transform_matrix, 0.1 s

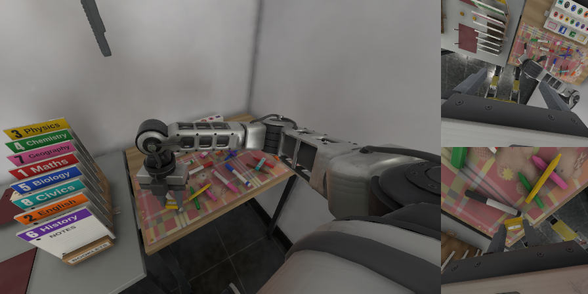R 390 -83 51, -10 5 -99, -63 -78 2, 35. L 433 -11 420, 0 0 -100, 0 -100 0, 110. Base. Head -36 40. Camera 109 -49 459, 62 -45 -64, -58 -81 0
right matrix: 0.770 -0.630 -0.103 0.390 -0.628 -0.776 0.053 -0.083 -0.113 0.024 -0.993 0.051; gripper: 0.035
left matrix: 1.000 0.000 0.000 0.433 0.000 -1.000 0.000 -0.011 0.000 0.000 -1.000 0.420; gripper: 0.110
base: 0.000 0.000 0.000
head: -0.621 0.698

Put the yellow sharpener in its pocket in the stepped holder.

right matrix: 0.561 -0.825 -0.071 0.414 -0.825 -0.564 0.043 -0.119 -0.076 0.034 -0.997 0.060; gripper: 0.031
left matrix: 1.000 0.000 0.001 0.433 0.000 -1.000 0.000 -0.011 0.001 0.000 -1.000 0.420
head: -0.622 0.696
